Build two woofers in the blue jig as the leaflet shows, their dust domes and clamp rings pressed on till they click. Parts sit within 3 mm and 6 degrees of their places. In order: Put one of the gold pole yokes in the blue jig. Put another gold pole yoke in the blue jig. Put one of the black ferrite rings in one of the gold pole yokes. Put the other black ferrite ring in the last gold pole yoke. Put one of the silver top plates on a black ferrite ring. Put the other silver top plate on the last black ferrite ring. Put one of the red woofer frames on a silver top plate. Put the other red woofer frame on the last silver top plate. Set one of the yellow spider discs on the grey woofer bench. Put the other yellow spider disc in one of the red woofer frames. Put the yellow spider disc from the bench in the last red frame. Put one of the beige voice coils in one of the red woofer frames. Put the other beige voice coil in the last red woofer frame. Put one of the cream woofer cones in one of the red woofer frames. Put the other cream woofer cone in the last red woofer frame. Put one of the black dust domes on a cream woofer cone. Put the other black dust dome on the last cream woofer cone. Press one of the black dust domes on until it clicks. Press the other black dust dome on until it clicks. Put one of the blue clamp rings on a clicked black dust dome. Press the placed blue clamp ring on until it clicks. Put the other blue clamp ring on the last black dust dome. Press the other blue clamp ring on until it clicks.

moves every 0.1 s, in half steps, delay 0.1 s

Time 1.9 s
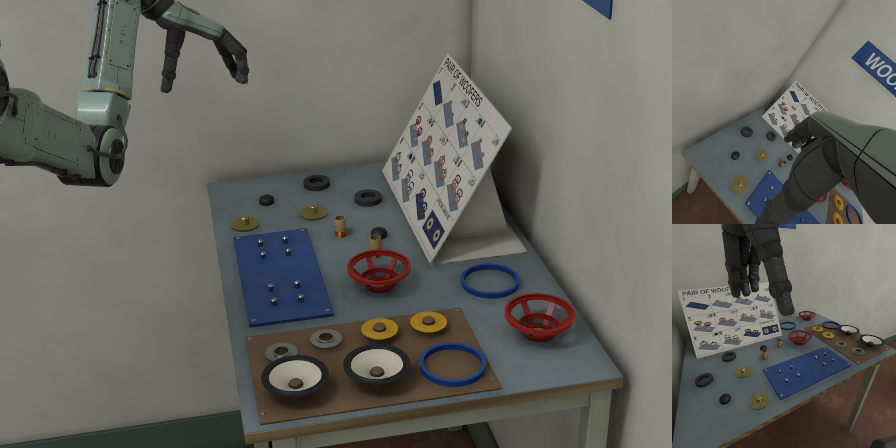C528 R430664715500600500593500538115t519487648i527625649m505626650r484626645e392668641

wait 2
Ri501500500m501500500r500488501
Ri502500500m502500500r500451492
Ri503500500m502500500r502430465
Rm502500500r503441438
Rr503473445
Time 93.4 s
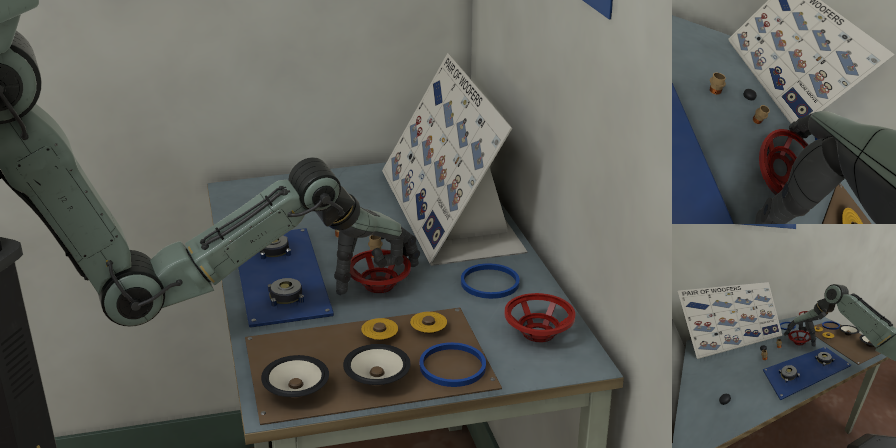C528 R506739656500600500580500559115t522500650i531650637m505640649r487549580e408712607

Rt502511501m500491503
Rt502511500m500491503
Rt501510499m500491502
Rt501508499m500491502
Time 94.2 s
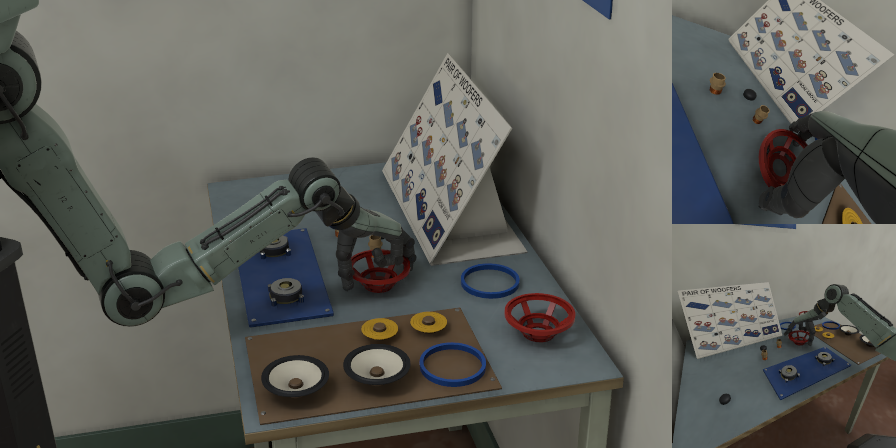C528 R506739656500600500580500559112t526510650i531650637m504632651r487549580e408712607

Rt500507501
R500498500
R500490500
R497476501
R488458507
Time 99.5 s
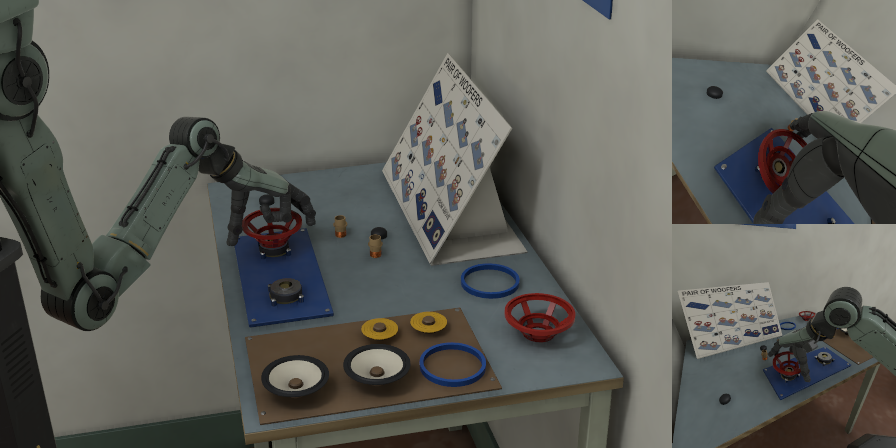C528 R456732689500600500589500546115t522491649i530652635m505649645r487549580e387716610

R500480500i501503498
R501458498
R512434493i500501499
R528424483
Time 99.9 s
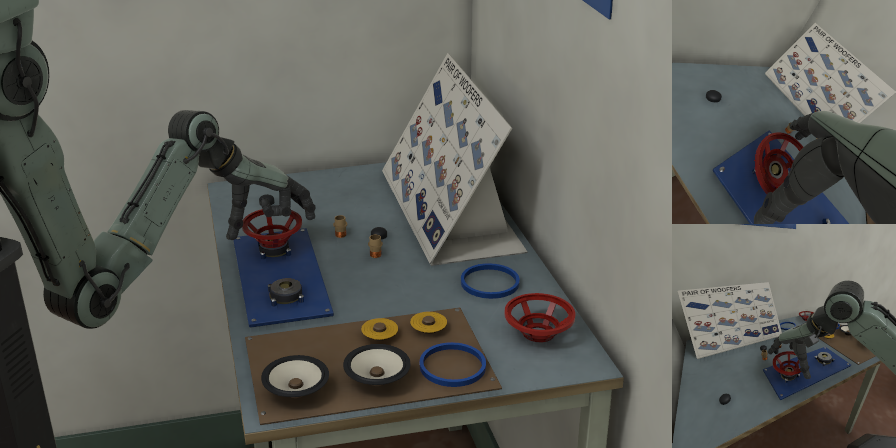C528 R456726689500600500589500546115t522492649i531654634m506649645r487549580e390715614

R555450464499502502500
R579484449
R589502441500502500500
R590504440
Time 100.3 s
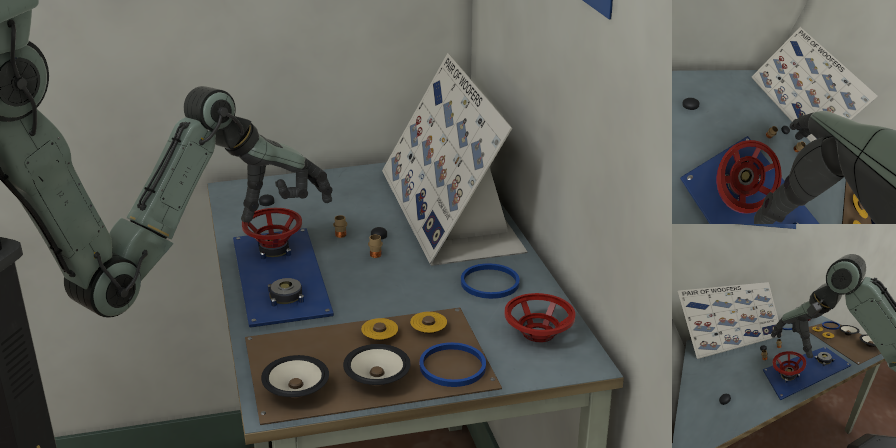C528 R470717680499600500589500546115t522492649i531652635m506649645r487549580e398713615

R589504441498504499500
R591504442
R589506441
R589504441501502498500
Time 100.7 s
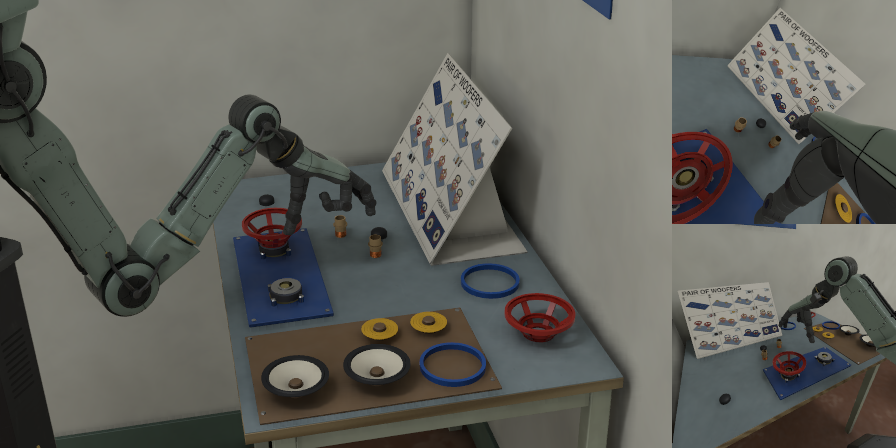C528 R490718667499600500590501544115t522492649i531653635m506649645r487549580e408711613

R589504441501504498500
R589504441
R588506443
R589504441499504497500
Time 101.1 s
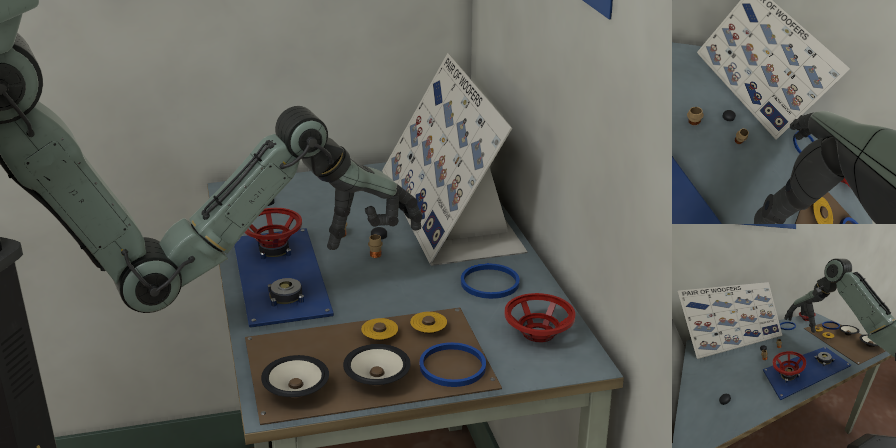C528 R510719654499600500590501543115t522493649i531653635m506649645r487549580e419707611

R589504441
R589504441
R590504444498502499500
R590504444
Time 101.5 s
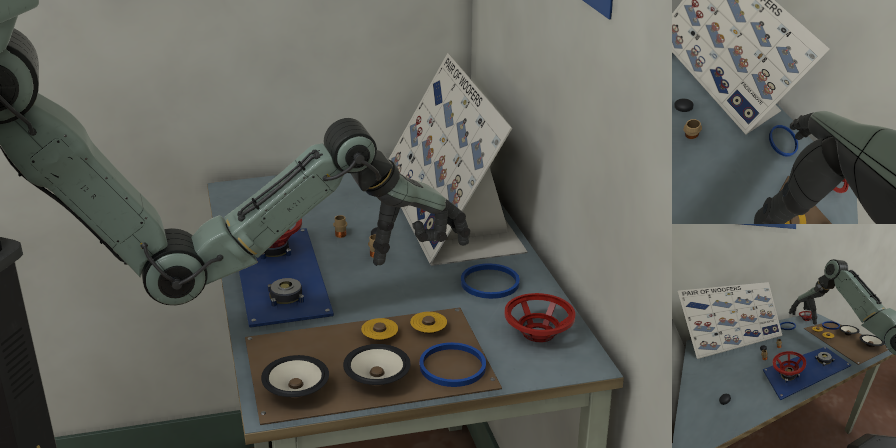C528 R532720639499600500591501541115t522492649i531653635m506649645r487549580e432701607

R588504443499504497500
R589504441
R591504442
R588504443501502498500
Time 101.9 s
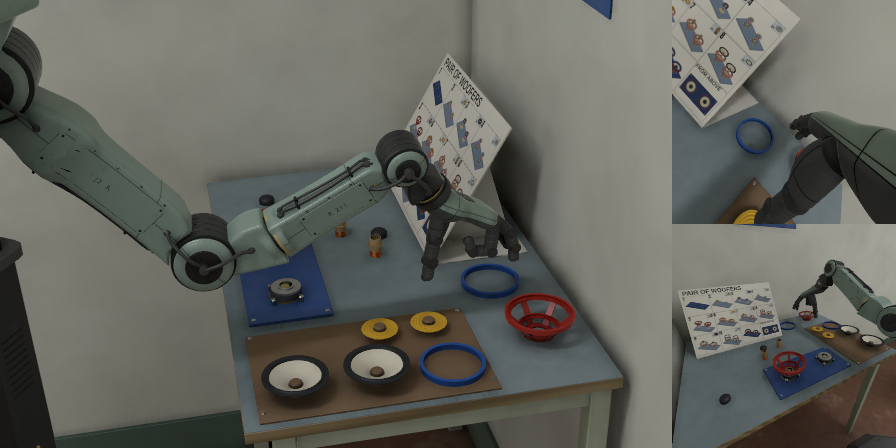C528 R552721626499600500592501540115t522492649i531653635m506649645r487549580e446691602

R582504449
R577504453499502497500
R559514465
R536528478499502497500
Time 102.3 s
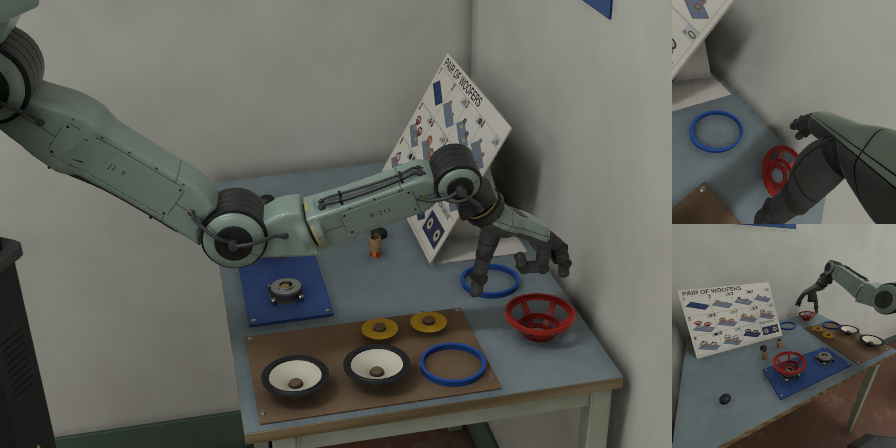C528 R567723616499600500592501538115t522492649i531653635m506649645r487549580e458677597

R517532489
R507522500
R501512503
hold
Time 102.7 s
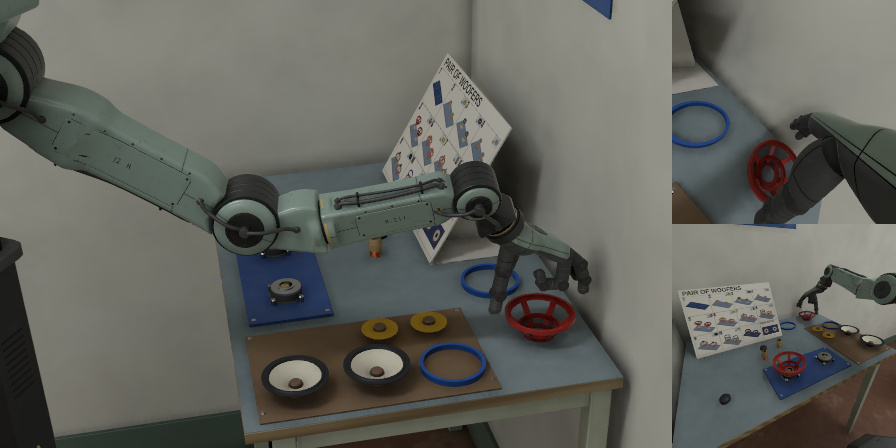C528 R571728614499600500593501538115t522492649i531653635m506649645r487549580e459675597

hold
hold
hold
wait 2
R499518502
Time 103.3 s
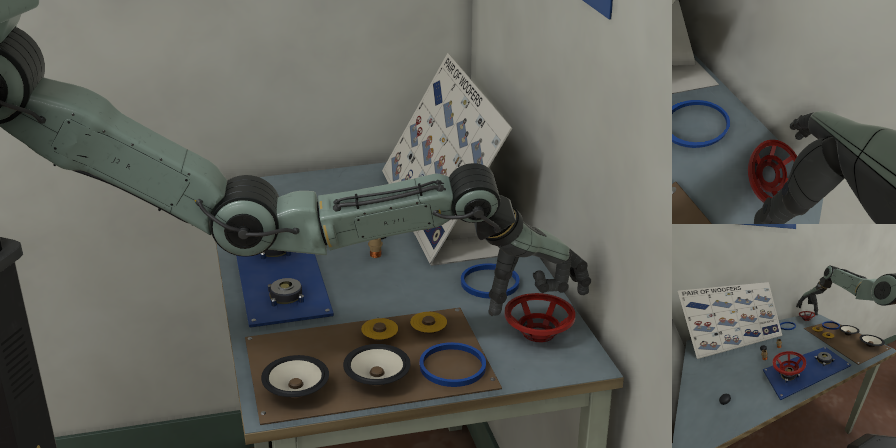C528 R571728614500600500593500538115t522492649i531653635m506649645r487549580e459676597

R499534502
R499542502
R500538500
R500530500
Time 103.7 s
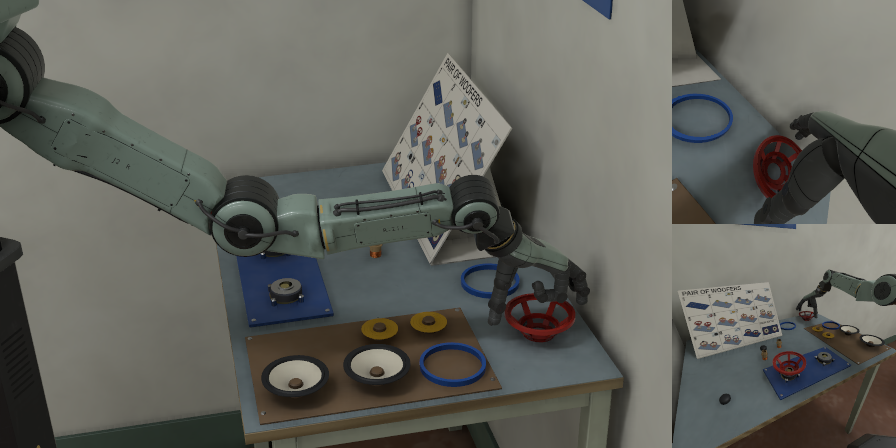C528 R571736614499600500593501538115t522492649i531653635m506649645r487549580e459676597

R500520500
hold
hold
R500500500
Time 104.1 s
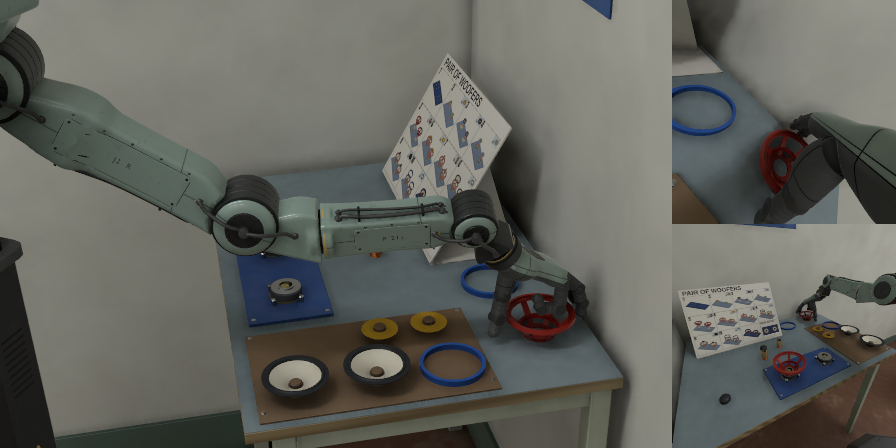C528 R571739614500600500593500538115t522492649i531653635m506649645r487549580e459676597

hold
hold
hold
Rt502506500m499491503
Rt502509501
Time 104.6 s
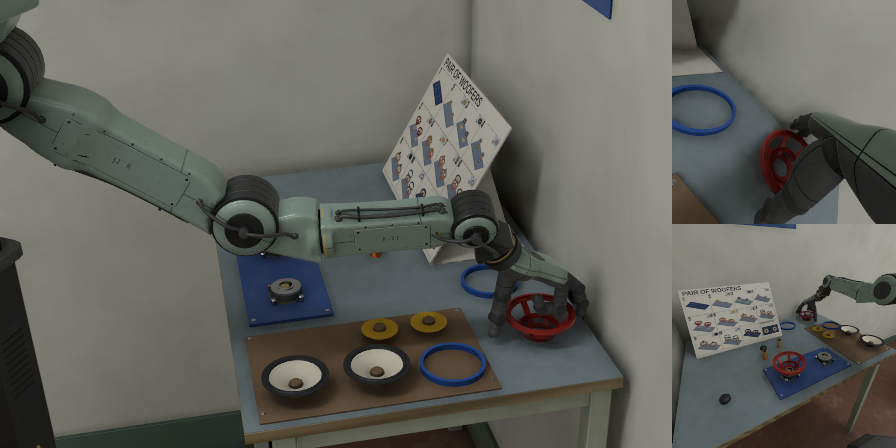C528 R571739614500600500593500538115t523496649i531653635m505644647r487549580e459676597

Rt502510501m499491503
Rt502513500m500491502
Rt501512500m500491502
Rt501510499m500491502
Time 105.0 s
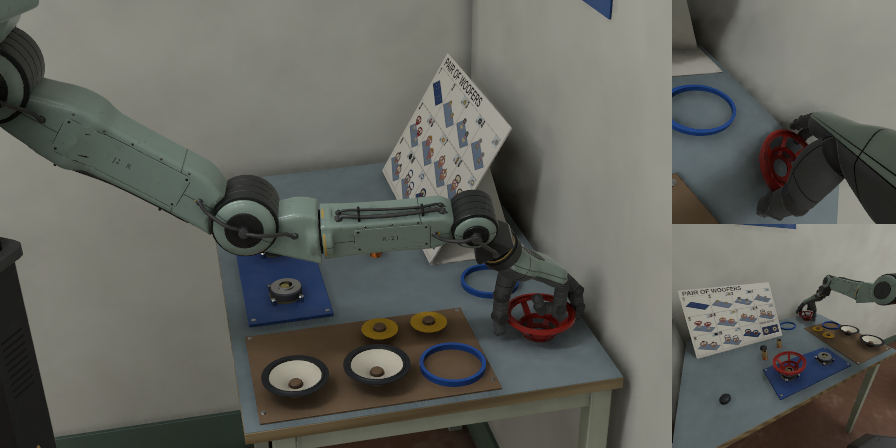C528 R571739614500600500593500538115t525509650i531653635m505634650r487549580e459676597

Rt501508500m500491502
Rt500508500
Rt500508501m501492502
hold
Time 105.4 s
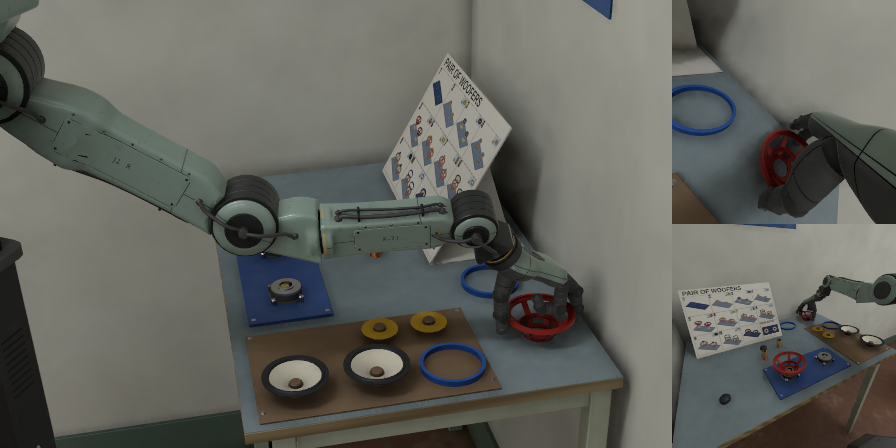C528 R571739614500600500593500538114t526510650i531653635m504633650r487549580e459676597

hold
Rt499508501
R498498499
R498488499
R497474501
R493446503
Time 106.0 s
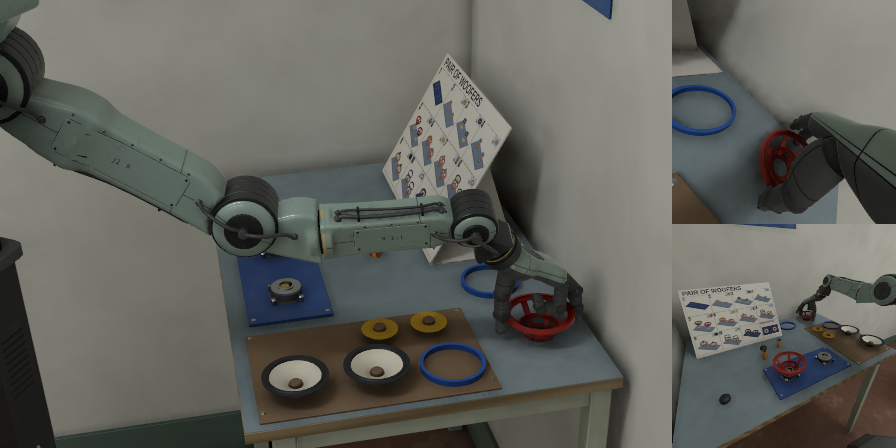C528 R571737614500600500593500538114t526510651i531653635m504633650r487549580e459677597

R484430506
R462446513500502500500
R439476520500504500500
R430492523499504502500
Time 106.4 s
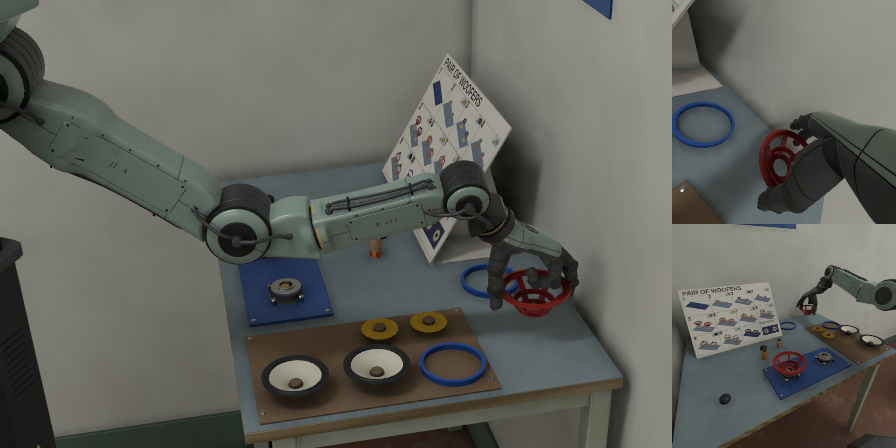C528 R565726616500600500593500537114t526510651i531653635m504633650r487549580e452685598

R420494526499504502500
R411494530501504503500
R401496533501506503500
R398496535
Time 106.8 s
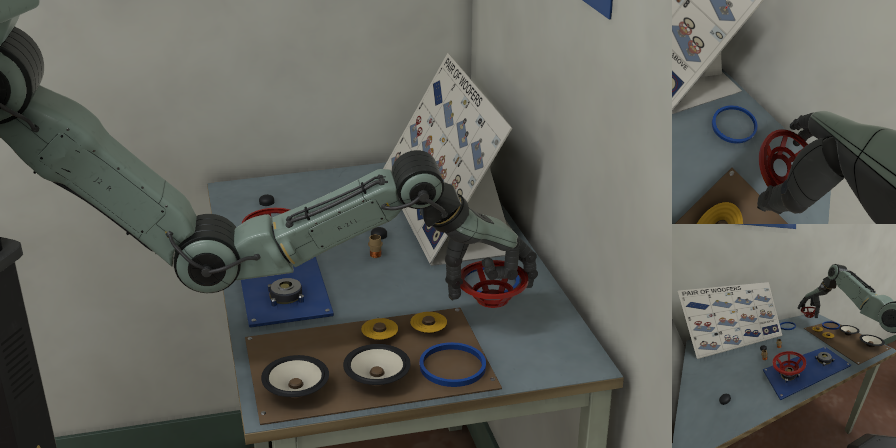C528 R547725622501600500594500533114t526510651i531653635m504633650r487549580e436698601

R396498534499504502500
R396496534501506503500
R396496534501506503500
R396496534501504503500
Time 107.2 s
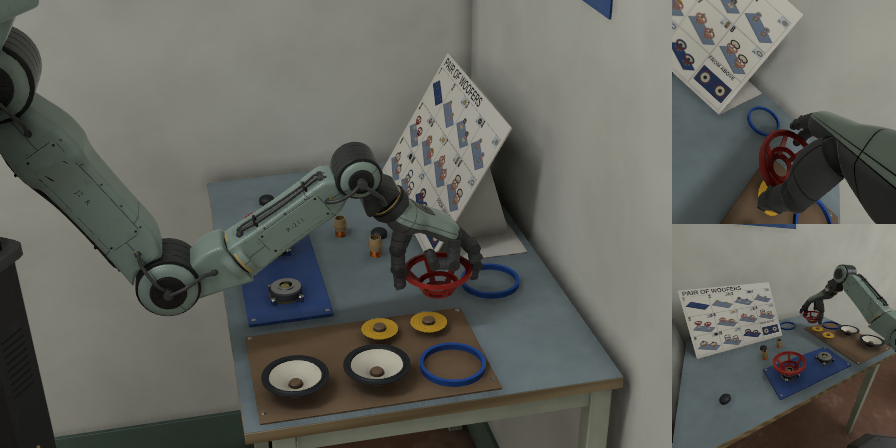C528 R524724629501600500596499529114t526510651i531653635m504633650r487549580e419708604

R395498536501504503500
R395498536499506502500
R396496534499506502500
R396496534501504503500
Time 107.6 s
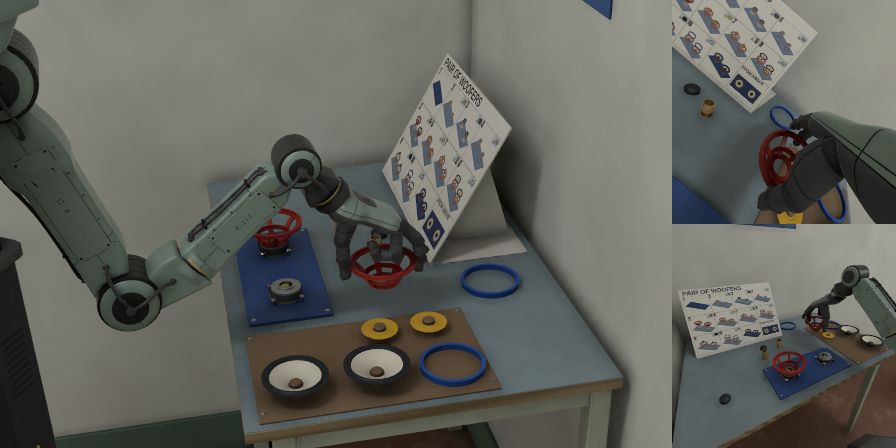C528 R498723638501600500597499524114t526510651i531653635m504633650r487549580e402714604

R396496534501504503500
R396496534501506503500
R396496534501506503500
R399498534499504502500
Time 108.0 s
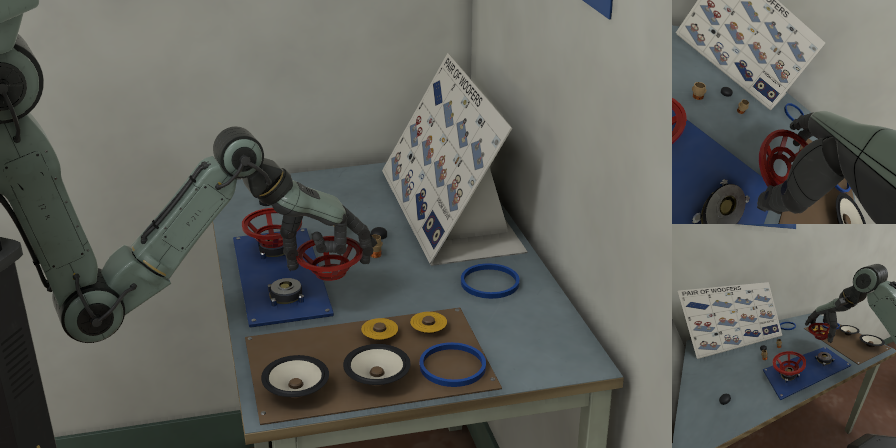C528 R478722644501600500598499521114t526510651i531653635m504633650r487549580e387717601

R423510526499502502500
R451526516501502503500
R478530507
R493522503
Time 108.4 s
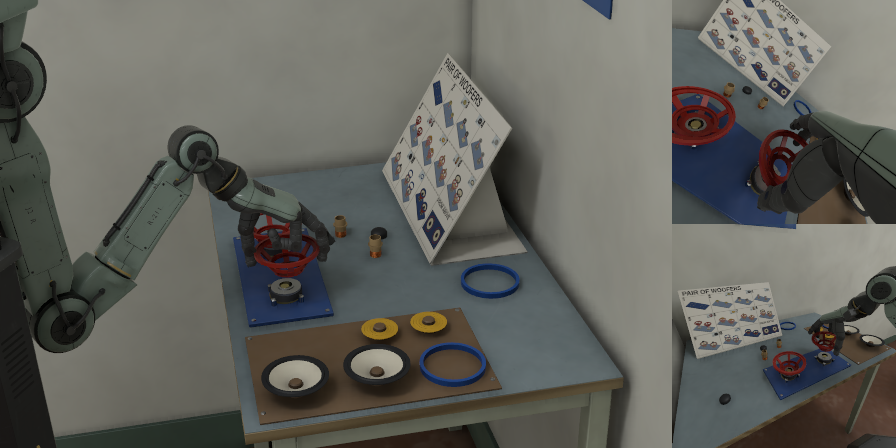C528 R464726649501600500598500518114t526510651i531653635m505633650r487549580e378718597

R499512502
hold
hold
hold
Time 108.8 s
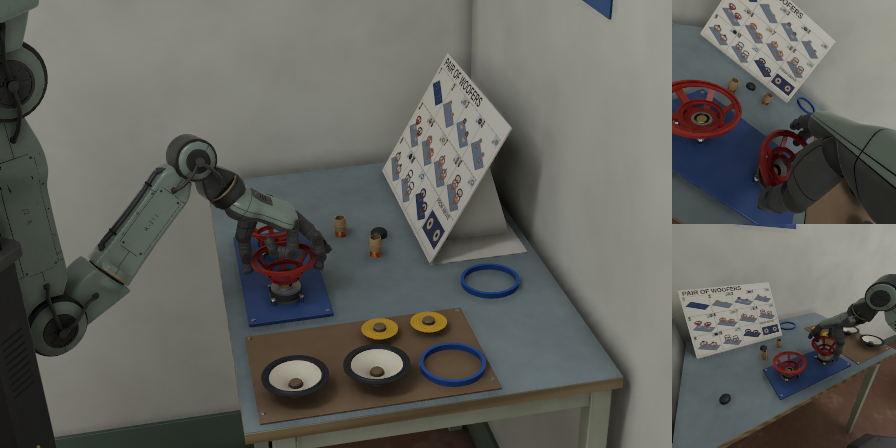C528 R463728649500600500598500519114t526510651i531653635m505633650r487549580e377718596

hold
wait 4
R500510500502500501500
R499522497505500503500
R499522497
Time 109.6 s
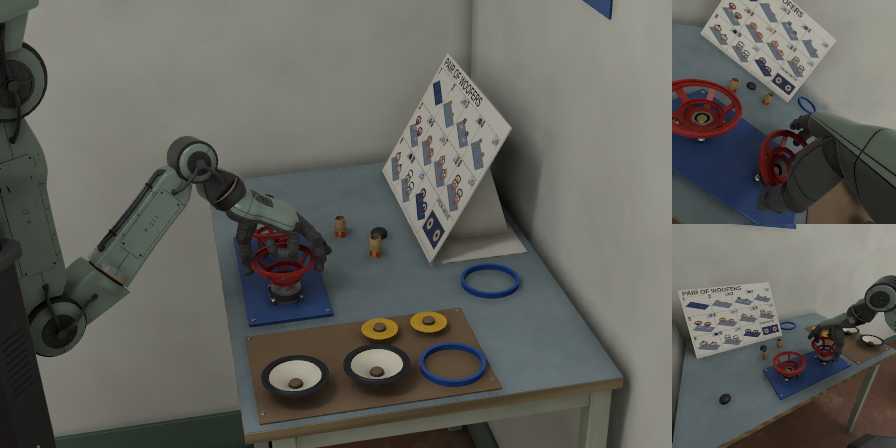C528 R463730649499600502598501519114t526510651i531653635m505633650r487549580e376718595

R500516500
R500508500
hold
hold
